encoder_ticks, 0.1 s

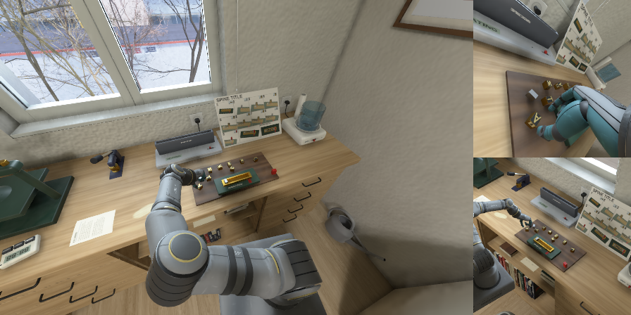R joints -90 59 -68 97 22 48 70, 467 227 63, 0 0 -100, 73 -69 0, 19, tips 12 17 105, 13 62 106, 6 36 62. Torso joints 571. Camera 18 144 684, 68 -14 -72, -20 -98 0
1026,2724,1279,3146,2294,2592,2849,19,12,17,105,13,62,106,6,36,62,571

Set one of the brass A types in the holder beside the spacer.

1031,2728,1283,3139,2297,2595,2851,20,12,17,105,13,62,106,6,36,62,571
